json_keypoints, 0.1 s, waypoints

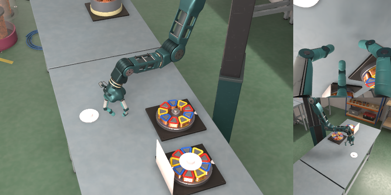R 356 327 70, -14 -4 -99, -85 -51 14, 56, tips 0 -29 153, 43 25 154, -25 15 153. Base. Camera -81 1564 1296, 18 -73 -66, -97 -24 0
{"arm": {"points": [372.2, 331.3, 188.4, 388.0, 345.8, 64.4, 323.5, 307.5, 74.8], "thumb": [0.0, -29.3, 152.9], "index": [43.4, 25.0, 154.0], "middle": [-25.1, 14.5, 152.5]}, "base": [0.0, 0.0, 0.000]}

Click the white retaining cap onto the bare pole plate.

{"arm": {"points": [396.8, 326.0, 184.2, 417.0, 341.3, 61.2, 352.8, 304.1, 68.6], "index": [43.3, 25.0, 154.7], "middle": [-25.0, 14.9, 152.5]}}
